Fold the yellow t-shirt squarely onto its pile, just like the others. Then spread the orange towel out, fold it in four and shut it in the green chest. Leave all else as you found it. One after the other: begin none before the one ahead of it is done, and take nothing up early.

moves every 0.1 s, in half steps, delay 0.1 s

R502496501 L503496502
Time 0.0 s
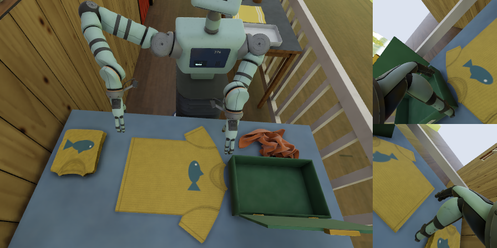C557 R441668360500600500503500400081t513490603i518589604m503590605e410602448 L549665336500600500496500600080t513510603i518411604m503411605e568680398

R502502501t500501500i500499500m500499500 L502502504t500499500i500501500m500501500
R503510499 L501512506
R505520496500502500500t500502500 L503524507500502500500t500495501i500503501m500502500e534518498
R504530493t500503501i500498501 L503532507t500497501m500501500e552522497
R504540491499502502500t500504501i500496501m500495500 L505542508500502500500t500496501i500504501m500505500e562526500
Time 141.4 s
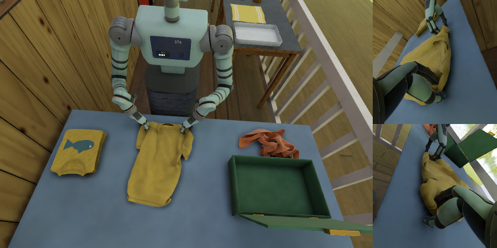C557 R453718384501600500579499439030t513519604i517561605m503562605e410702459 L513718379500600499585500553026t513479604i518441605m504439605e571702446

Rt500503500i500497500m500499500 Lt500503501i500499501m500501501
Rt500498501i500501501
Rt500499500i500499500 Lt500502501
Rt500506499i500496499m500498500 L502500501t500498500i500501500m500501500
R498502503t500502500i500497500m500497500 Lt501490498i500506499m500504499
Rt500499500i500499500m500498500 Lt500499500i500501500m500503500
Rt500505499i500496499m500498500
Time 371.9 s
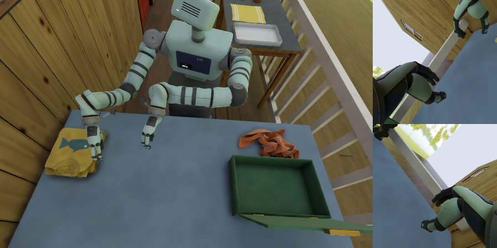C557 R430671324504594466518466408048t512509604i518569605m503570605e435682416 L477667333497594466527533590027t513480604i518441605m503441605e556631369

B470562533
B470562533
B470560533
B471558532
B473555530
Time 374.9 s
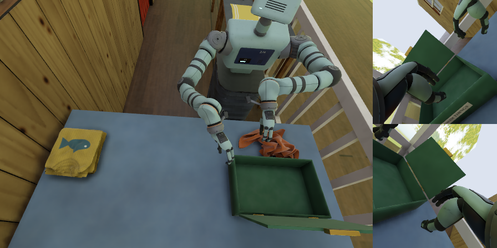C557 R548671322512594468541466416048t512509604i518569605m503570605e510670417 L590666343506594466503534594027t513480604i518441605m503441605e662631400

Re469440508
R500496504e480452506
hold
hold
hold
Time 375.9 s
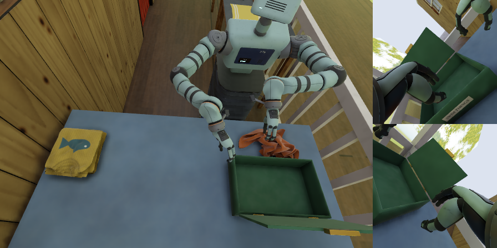C557 R549672324513594470542467415048t512509604i518569605m503570605e501657420 L595667345505595468504532595028t513481604i518440605m503440605e667631400

R532502542511498502500t500501500m501500500 L566506531511506502500t500502500i500498500m500498500
R534504543511498502500m500499500 L569506533511504502500t500502500
R536504544511498505500m500500501 L568506534512504500500t500502500i500498500m500498500
R536504544511498505500t501505500i500497500m500498500 L565510535513506501500t500502500
R535506542511498505500t500501500i500499500m501500500 L564510537513506501500t500502500i500498500m500498500
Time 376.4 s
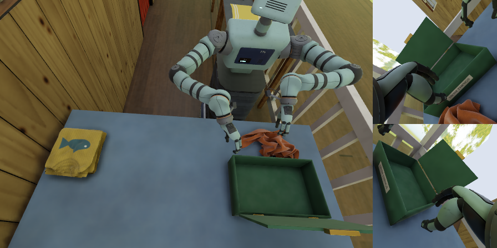C557 R559674337509598480544478413046t512510604i518568605m503569605e499655421 L614670354502597477508523597033t512483604i518438605m503438605e686631403

R535508542511498505500t501505500i500496500m500498499 L566510538512504500500
R537508543511500505500t500501500i500500501m500499500 L564510537512504500500t500502500
R538508544511500505500t500499500 L563512538513506499500i500499500
R538510544511500505500t500499500i500500501 L562512540513506499500m500499500
R537512543511500505500i500499499m500499500 L559514541513506501500
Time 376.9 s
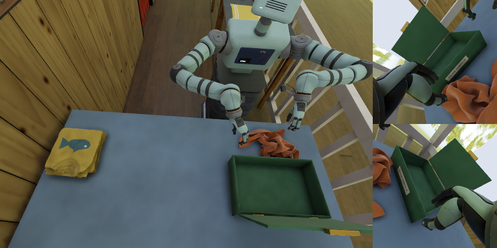C557 R568677348505599490545489411042t513513604i518567606m504567605e500653420 L631674364501599488514512598037t512486604i518436605m503436605e705632412

R538510541509500504500i500499499 L558516540513506501500i500499500
R534510536509500504500m500499500 L551514535512504500500
R528508530508500505500 L543510530510504499500
R521506523505498503500m500499500 L531508525508504498500
R514504516504498500500 L521504519506502499500
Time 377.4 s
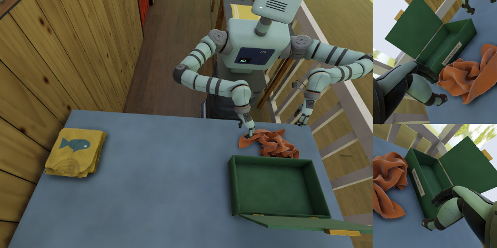C557 R577680358500600498545498411041t513513604i518566605m504566605e504651417 L645678374499600498518502598038t512486604i518435605m503435605e719632424

R505500510 L511500509
R501498506 L502498504
hold
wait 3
L497498501
R496496502
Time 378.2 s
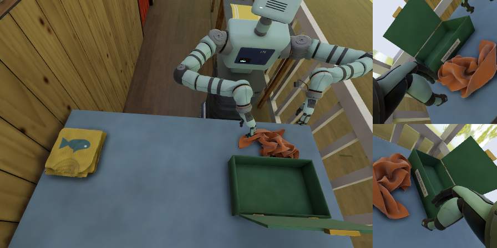C557 R579681359500600500546500411040t513513604i518566605m504566605e504651417 L647679376500600500519500598038t512486604i518435605m503435605e722632427

hold
hold
hold
R503498502500496500500 L498496503500498500500
R506498502500492500500t500501500 L495498504500494500500
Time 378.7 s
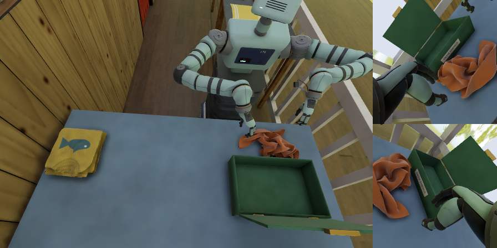C557 R579681359500600500546500411040t513513604i518566605m504566605e504651417 L647679375500600500519500598038t512486604i518435605m503435605e721632427

R508500503500488500500i500499500 L492500505500490500500
R509504504500482500500i500500501 L491502506500488500500
R512508503500478500500t500505500i500497500m500498500 L491504506500486500500
R514514504500474500500t500501500i500499500m499500500 L491508506500486500500
R512518503500474500500m500499500 L490514508500486500500
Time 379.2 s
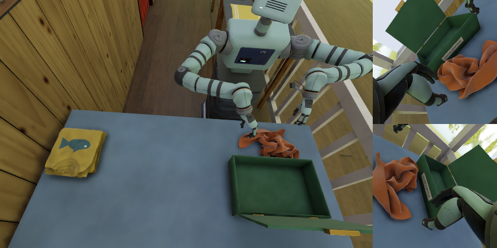C557 R581683359500600500560500420037t513515604i518564605m504565605e505654416 L645680376500600500508500600038t512486604i518435605m503435605e719632424

R511522502500474500500 L491518506500486500500
R512528503500472500500 L491520506500488500500
R509532504500472500500 L493524507500490500500
R508536503500474500500 L494526506500490500500
R508536503498474499500t500501500 L495528504500492500500
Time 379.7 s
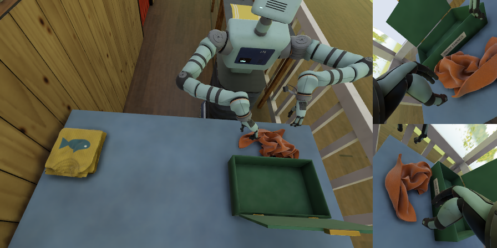C557 R584691360500600500579500438037t513514604i518564605m504564605e507660416 L643687378500600500496500600038t512486604i518435605m503435605e715634420

R505540503498474499500t500500501 L495530504500494500500
R502542504499474502500t500500501 L497530505500496500500
R501544503500474500500t500499500 L498532503
R501548503500474500500t500500499 L499534502
R501548503500476500500 L501534503
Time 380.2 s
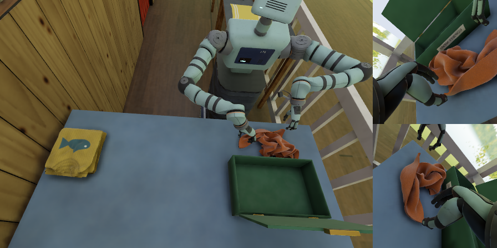C557 R586704360500600500592500460038t513514605i518564605m504564605e510669416 L642696378500600500492500600038t512486604i518435605m503435605e713639417

R501544503500480500500 L501532503e494516494
R499536502500488500500 L499526502
R501524503500492500500 L499518502
R501512503
hold
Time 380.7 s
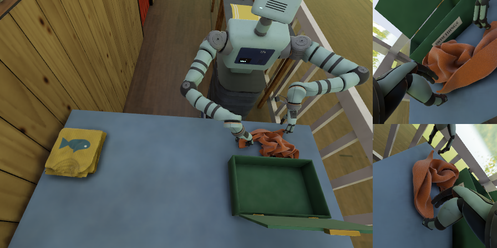C557 R586715360500600500596500474037t513514604i518564605m504564605e513676417 L642704378500600500492500600038t512486604i518435605m503435605e712643416

hold
R499496502
L499500502
R499498502 L499506502500498500500
R501502503 L499514502
R501504503500498500500 L499518502
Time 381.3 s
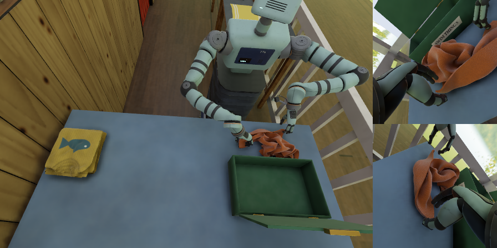C557 R586715360500600500596500473037t513514604i518564605m504564605e513676417 L642705378499600500492499600038t512486604i518435605m503435605e712644415

R498504503 L499518502498500499500
R498504503 L499518502
R501502503 L499516502
R501500503 L499508502500498500500
hold
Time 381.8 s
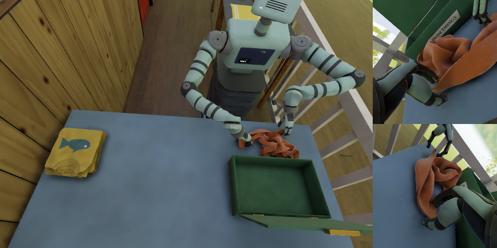C557 R586717360500600500597500474037t513514604i518564605m504564605e514677417 L642711378500600500491500600038t512486604i518435605m503435605e711648414

hold
Lt500497500i500503500m500503500
Lt500495500i500505500m500505500
hold
Lt500498500i500501500m500501500
Lt501492498i500505499m500502499
